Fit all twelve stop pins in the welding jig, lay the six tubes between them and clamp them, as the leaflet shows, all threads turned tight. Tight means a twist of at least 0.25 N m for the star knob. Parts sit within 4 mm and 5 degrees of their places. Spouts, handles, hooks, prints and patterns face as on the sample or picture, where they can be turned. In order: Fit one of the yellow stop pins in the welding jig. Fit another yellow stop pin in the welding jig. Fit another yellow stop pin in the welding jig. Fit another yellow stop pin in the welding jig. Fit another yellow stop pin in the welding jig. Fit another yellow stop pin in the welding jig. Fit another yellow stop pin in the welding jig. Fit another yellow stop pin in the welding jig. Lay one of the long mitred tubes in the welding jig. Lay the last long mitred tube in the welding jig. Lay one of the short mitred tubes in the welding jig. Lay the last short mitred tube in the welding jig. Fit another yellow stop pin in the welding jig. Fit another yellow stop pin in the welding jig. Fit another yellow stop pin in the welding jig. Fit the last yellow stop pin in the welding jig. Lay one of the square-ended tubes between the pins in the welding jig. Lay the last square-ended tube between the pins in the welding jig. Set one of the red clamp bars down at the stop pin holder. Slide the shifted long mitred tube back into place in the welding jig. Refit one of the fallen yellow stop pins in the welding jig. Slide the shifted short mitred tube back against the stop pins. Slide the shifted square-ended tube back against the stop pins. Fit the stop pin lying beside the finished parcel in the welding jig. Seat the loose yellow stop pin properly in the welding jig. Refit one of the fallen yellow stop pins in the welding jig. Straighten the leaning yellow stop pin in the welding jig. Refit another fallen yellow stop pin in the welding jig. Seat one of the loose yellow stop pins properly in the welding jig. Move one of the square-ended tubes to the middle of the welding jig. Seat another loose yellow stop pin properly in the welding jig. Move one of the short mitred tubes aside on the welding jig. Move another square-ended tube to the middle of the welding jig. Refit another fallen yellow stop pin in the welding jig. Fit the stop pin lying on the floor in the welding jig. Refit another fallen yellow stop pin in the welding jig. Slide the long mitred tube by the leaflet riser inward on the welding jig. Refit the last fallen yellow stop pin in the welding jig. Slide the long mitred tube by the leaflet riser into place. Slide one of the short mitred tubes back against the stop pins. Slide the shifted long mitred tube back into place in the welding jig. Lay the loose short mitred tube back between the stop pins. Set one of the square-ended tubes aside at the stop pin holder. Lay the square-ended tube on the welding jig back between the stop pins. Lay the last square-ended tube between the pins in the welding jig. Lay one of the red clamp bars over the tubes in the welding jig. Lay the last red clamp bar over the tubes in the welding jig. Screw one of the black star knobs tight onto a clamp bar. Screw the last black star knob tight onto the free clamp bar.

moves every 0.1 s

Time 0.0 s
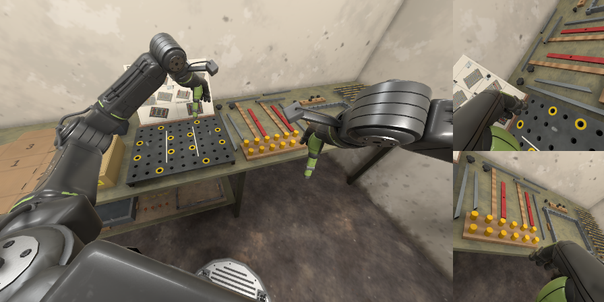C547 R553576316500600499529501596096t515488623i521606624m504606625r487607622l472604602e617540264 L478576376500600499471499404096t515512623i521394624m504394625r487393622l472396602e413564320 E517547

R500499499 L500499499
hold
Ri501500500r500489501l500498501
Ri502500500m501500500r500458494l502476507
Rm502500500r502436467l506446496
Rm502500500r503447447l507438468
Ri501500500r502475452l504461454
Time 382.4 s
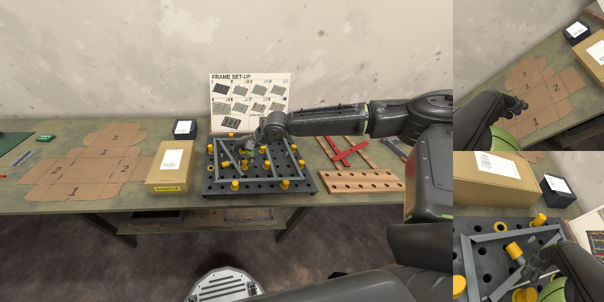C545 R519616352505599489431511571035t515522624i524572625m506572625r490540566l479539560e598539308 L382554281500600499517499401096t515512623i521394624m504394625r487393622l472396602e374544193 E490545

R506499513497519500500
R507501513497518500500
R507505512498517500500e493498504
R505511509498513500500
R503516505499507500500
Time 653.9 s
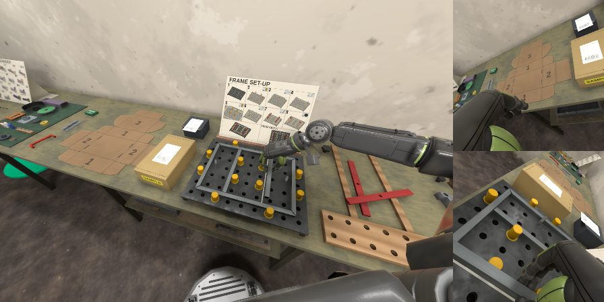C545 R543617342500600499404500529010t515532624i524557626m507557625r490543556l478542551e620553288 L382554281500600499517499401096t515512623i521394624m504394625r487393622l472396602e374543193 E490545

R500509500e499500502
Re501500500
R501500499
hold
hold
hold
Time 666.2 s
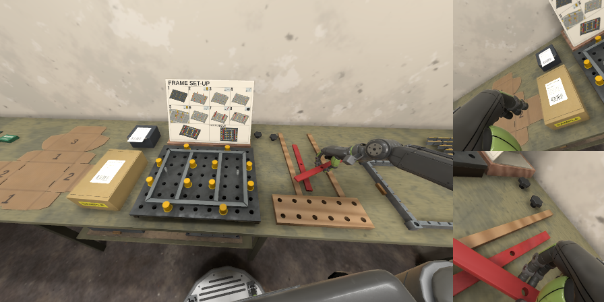C545 R605628354498600500462499592019t515529624i524563626m506563626r490543556l478542551e630555263 L382554281500600499517499401096t515512623i521394624m504394625r487393622l472396602e373544193 E490545

R498457499t503523492m500488495
R492452500500499500500m500489495
R483456499499497500500t503523492i498488496
R466470498499493500500t503524492i498487496m499488495
R452486498500490500500t503525491
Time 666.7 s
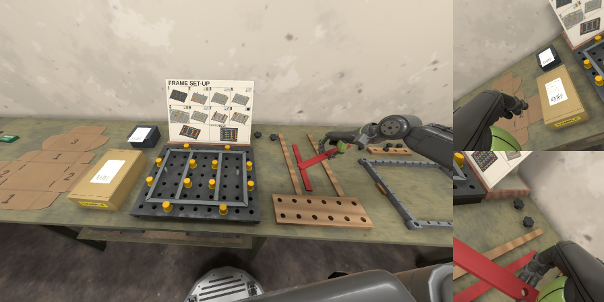C545 R598608354498600499457500590019t515529624i524563626m506563626r490543556l478542551e630554261 L382554281500600499517499401096t515512623i521394624m504394625r487393622l472396602e373544194 E490545

R444495498500490500500
R443497498500490500500
R443498497500489500500e492497525 Le501500500
R443498497500489500500
R443497497500489500500
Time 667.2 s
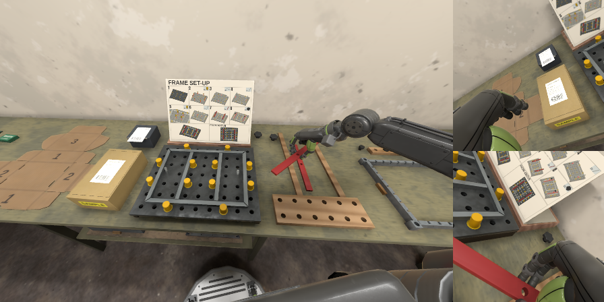C545 R568607353498600499440500580019t515529624i525563626m506564626r490543556l478542551e627553273 L382554281500600499517499401096t515512623i521394624m504394625r487393622l472396602e373543193 E490545

R444498497500489501500
R444498497500489501500
R443497497500489501500
R443497497500489500500e475495536
R444497497500489500500
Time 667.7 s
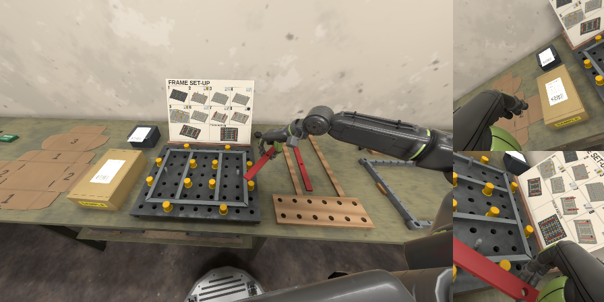C545 R538608352498600498425500566019t515529624i525563626m506564626r490543556l478542551e617552291 L382554281500600499517499401096t515512623i521394624m504394625r487393622l472396602e373543193 E490545

R444497497500490500500
R445498496500490501500
R444498496501489501500e463497532
R445497497501489501500
R445496497500489501500
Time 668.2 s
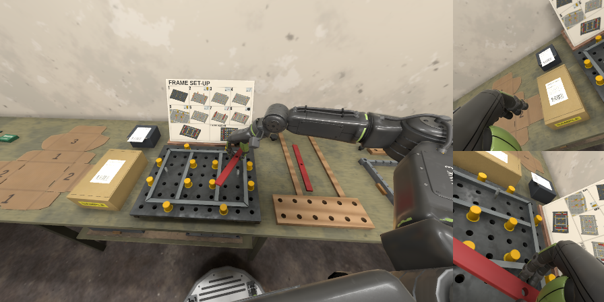C545 R507608351498600498413500550019t515529624i525563626m506564626r490543556l478542551e598551309 L382554281500600499517499401096t515512623i521394624m504394625r487393622l472396602e373543193 E490545

R446498496500490500500t504524492
R444497496500489500500
R445497497500489501500e452502519
R446497497500490501500e451500515
R446497497501490501500e448504513
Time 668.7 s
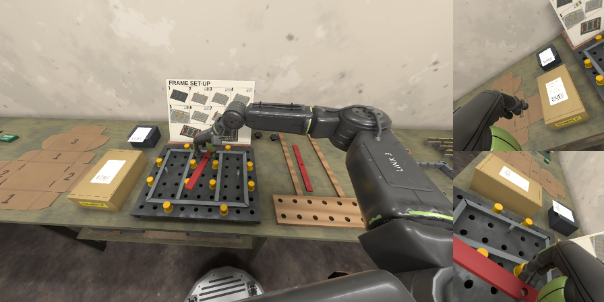C545 R478608349499600496405500532019t515529624i525563626m506563626r490543556l478542551e573552321 L382554281500600499517499401096t515512623i521394624m504394625r487393622l472396602e374543193 E490545

R445497497501489501500e446506509
R445497497500489501500e445507504
R446498496500490500500e442506500
R448499496501490500500e442509495
R454507497501491501500e447514491
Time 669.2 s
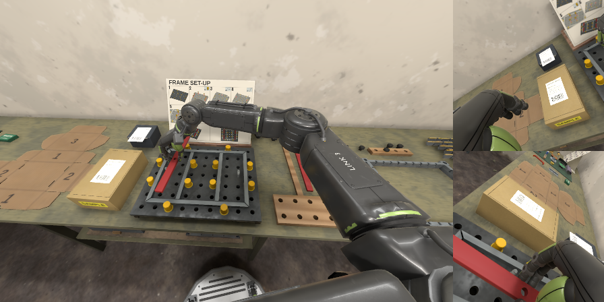C545 R448609348499600496401500513019t515529624i525563626m506563626r490543556l478542551e543556322 L383554281500600499517499401096t515512623i521394624m504394625r487393622l472396602e374543193 E490545

R465517497500493501500e453516490
R481521499500496500500e470513491
R494517500
R502509500
hold
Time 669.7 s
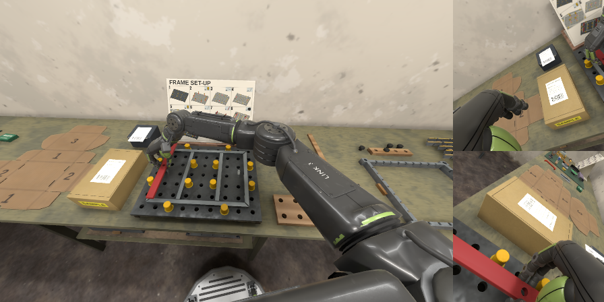C545 R438618348500600496400500506019t515529624i525563626m506563626r490543556l478542551e531563319 L383554281500600499517499401096t515512623i521394624m504394625r487393622l472396602e374543193 E490545

R502497499
hold
R501497499
R502499500500500501500t502523492i497487496m500489495
R503502501500500502500
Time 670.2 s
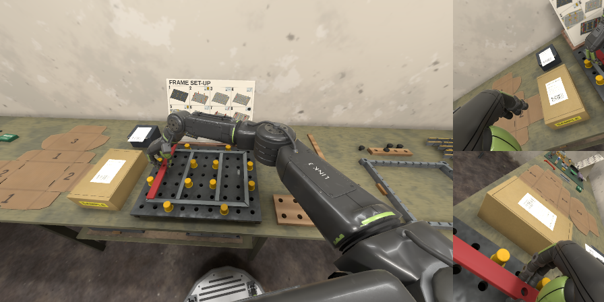C545 R438618348499600496400499506019t515529624i524563626m506563626r490543556l478542551e531563319 L383554281501600499517499401096t515512623i521394624m504394625r487393622l472396602e374543193 E490545

R503504500500500502500
R502504499
R501506499
R501508499
R501509498
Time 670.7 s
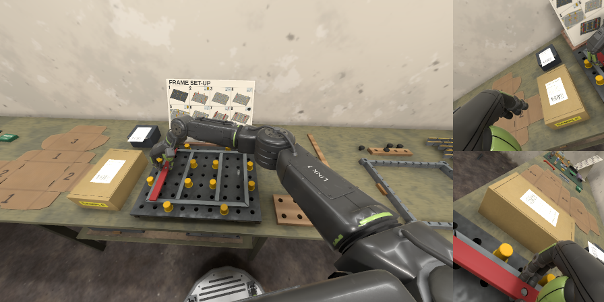C545 R438623348497600496400498506019t515529624i524563626m507563626r490543556l478542551e531566318 L383554281500600499517499401096t515512623i521394624m504394625r487393622l472396602e374543193 E490545

R501507499
hold
R501498499
hold
hold
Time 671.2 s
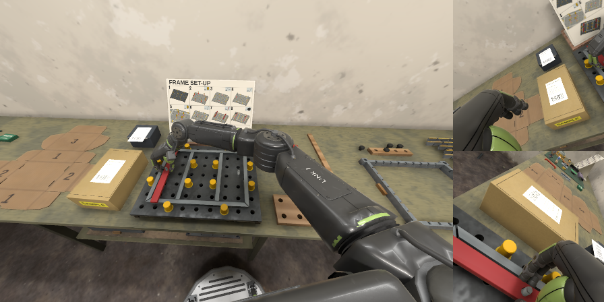C545 R438626348497600496400498506019t515529624i523563626m507563626r490543556l478542551e531568318 L383554281500600499517499401096t515512623i521394624m504394625r487393622l472396602e374543193 E490545

hold
hold
R502496498
R503496498
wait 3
R501498498t501513497i499493498m499494498
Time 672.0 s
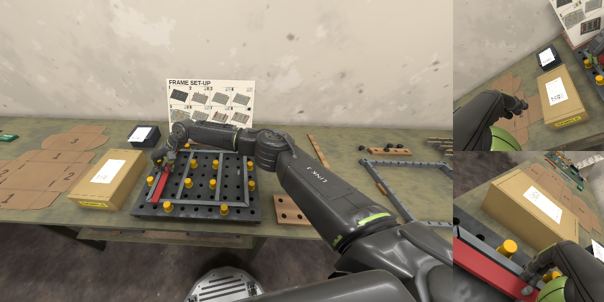C545 R438625348497600496400498506019t515529624i523563626m507563626r490543556l478542551e531568318 L383554281500600499517499401096t515512623i521394624m504394625r487393622l472396602e374543193 E490545

Rt500501500i500499500m500499500
Rt500498500i500502500m500502500
Rt500497500i500504500m500504500
Rt501493499i500511499m500509499r500499502l500499501
Rt500493499i500509499r500498504l500498504
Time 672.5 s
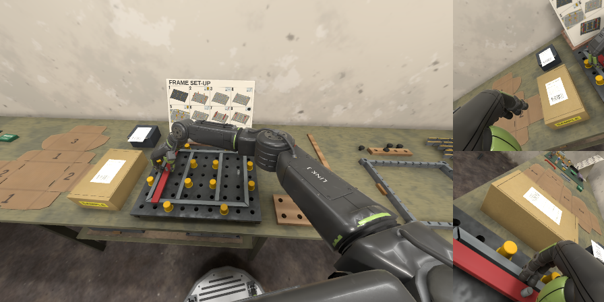C545 R438625348497600496400497506026t515525625i524566626m507566626r490543556l478542551e531568318 L383554281500600499517499401096t515512623i521394624m504394625r487393622l472396602e374543193 E490545

Rt500497500i500505500m500505500r500497505l500499503
Rm500501500r500499506l501499505
R501496499i500499500
R501488499t500501500r500500504l500500503
R504477500l500500502
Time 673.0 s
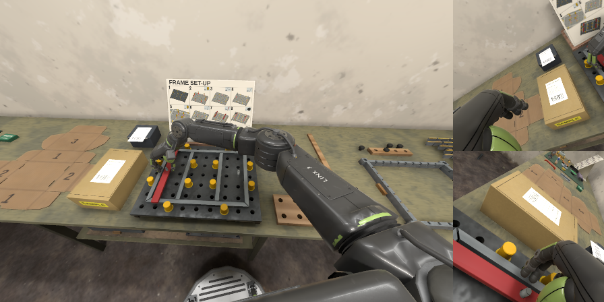C545 R438624348497600496400498506036t515521624i524572626m507572626r490541563l479540557e531567319 L383554281500600499517499401096t515512623i521394624m504394625r487393622l472396602e374543193 E490545

R510466501r500500502l500500502
R522466502e523480508
R539478504r500500501e539486509
R552492506e547495508
R557498507l501499501e552498504
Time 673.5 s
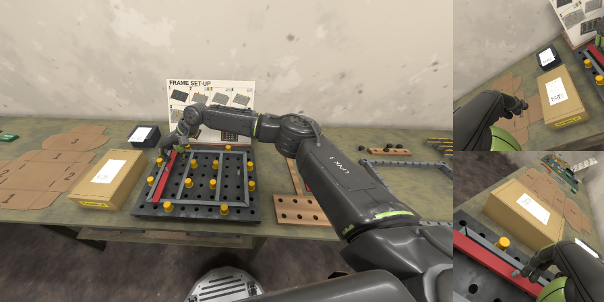C545 R450612350497600496400498506036t515522624i524572626m507572625r490541566l478540559e548560323 L383554281501600499517499401096t515512623i521394624m504394625r487393622l472396602e374543193 E490545

R556499506500500500500
R555499506
R555499506500501499500
R556499506
R557499506e543499489
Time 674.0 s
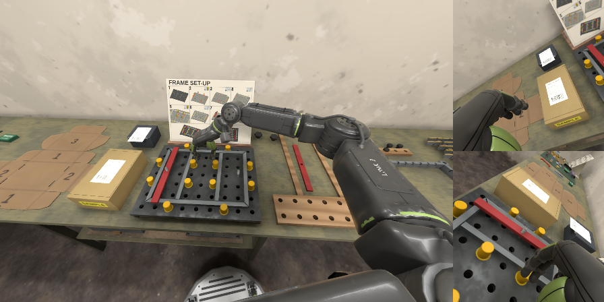C545 R482611353498600497400498507036t515522624i524572626m507572625r490540566l479539560e574561320 L383554281501600499517499401096t515512623i521394624m504394625r487393622l472396602e374543193 E490545

R557499506e542499486
R557499506e538501485
R556500506e536501483
R555500507e533501482
R555499506500501499500e530501482
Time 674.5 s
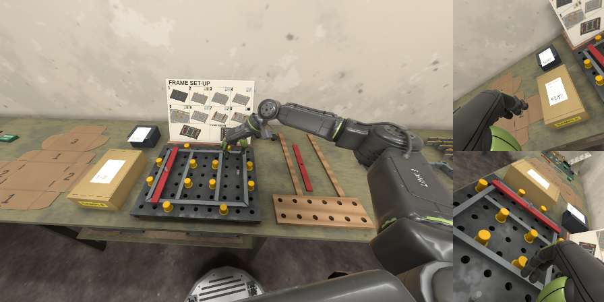C545 R512612357498600497400498507036t515522624i524572626m507572625r490540566l479539560e594561312 L382554281500600499517499401096t515512623i521394624m504394625r487393622l472396602e374543193 E490545

R556499506e529498481
R555499506
R557499507
R556499506
R555499506
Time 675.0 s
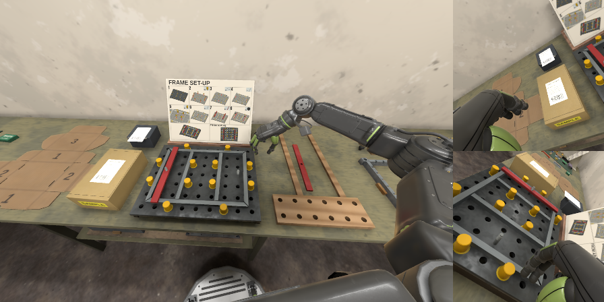C545 R538611360498600497400498508036t515522624i524572626m507572625r490540566l479539560e608561301 L382554281500600499517499401096t515512623i521394624m504394625r487393622l472396602e373543193 E490545

R556499506500501500500e515496486
R556499506
R556499506
R555501507500500499500
R552504506
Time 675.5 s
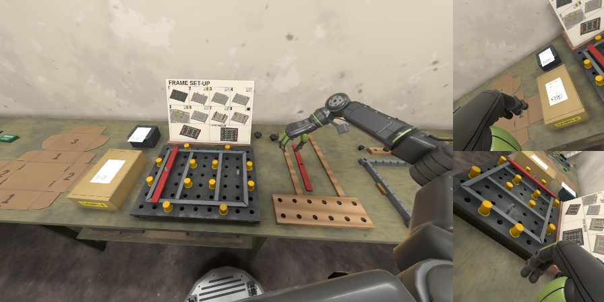C545 R571612364498600497400498509036t515522624i524572626m507572625r490540566l479539560e614560295 L382554281500600499517499401096t515512623i521394624m504394625r487393622l472396602e373543193 E490545

R548510506
R541519505
R532527503
R521533502500501499500e494508504
R512533501
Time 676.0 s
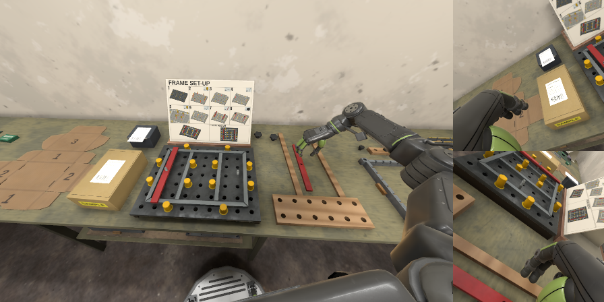C545 R590623367498600497400499509036t515522624i524572626m507572625r490540566l479539560e612564297 L382554281500600499517499401096t515512623i521394624m504394625r487393622l472396602e373543193 E490545

R505526501
R502517500
R500507499
hold
hold
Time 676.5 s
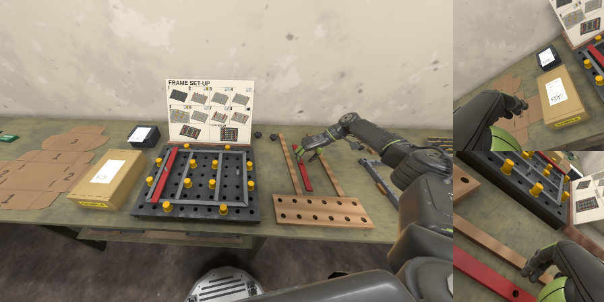C545 R592632367499600497400499510036t515522624i524572626m507572625r490540566l479539560e610567298 L382554281500600499517499401096t515512623i521394624m504394625r487393622l472396602e373543193 E490545

hold
hold
hold
R499499500
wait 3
R500503500
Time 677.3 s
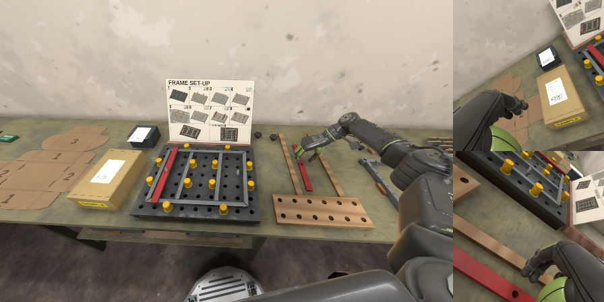C545 R592632367499600497400499510036t515522624i524572626m507572625r490540566l479539560e610567298 L382554281500600499517499401096t515512623i521394624m504394625r487393622l472396602e373543193 E490545

R500508500
R500513500
R500515500
R500514499
R500511499501500500500
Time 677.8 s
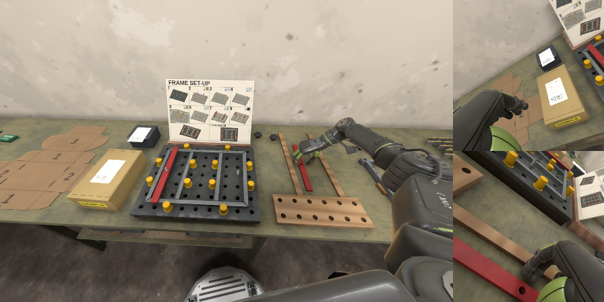C545 R592638367499600497400499510036t515522624i524572626m507572625r490540566l479539560e607571299 L382554281500600499517499401096t515512623i521394624m504394625r487393622l472396602e373543193 E490545

hold
R500501499
hold
Rt500501500
Rt500506500i500493500m500494500
Rt500512500i500488500m500488500
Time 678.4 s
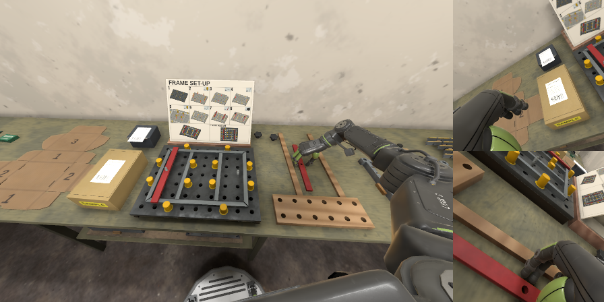C545 R592639367499600498400499510035t515521624i524571626m507571625r490540566l479539560e607571299 L382554281500600499517499401096t515512623i521394624m504394625r487393622l472396602e373543193 E490545

hold
Rt500503499i500498499m500499499
Rt501510496i499496497m499497497r500500499l500500499
Rt502522492i498490496m499491495r500500497l500500497
Rt503530488i498485495m499486494l501500497
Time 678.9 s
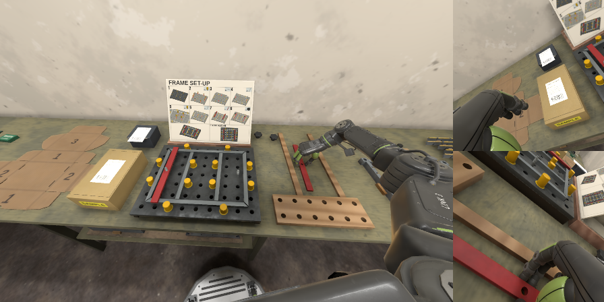C545 R592640367499600498400499510021t515529623i524565625m506565624r490540565l479539559e607571299 L382554281500600499517499401096t515512623i521394624m504394625r487393622l472396602e373543193 E490545

Rt503528489i498485495r500500497
Rt503529488i498483494m499485494r500500497l501501497
R500495499t503529488
R500491499r500500497
R500486500r500500497l500500498
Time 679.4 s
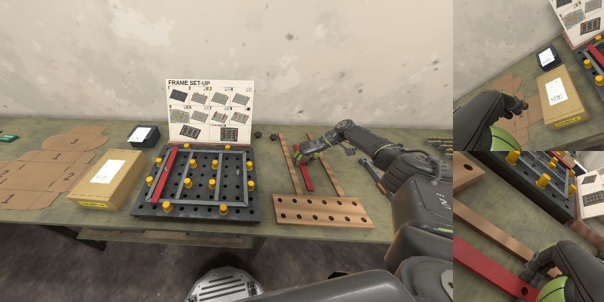C545 R592639367499600498400499510019t515530623i524564625m506564625r490540561l479540555e608571299 L382554281500600499517499401096t515512623i521394624m504394625r487393622l472396602e373543193 E490545

R499485500
R499487499t504530488i497484495r500501497l500500498
hold
R500495499
Rt503530488r499501499l500501499
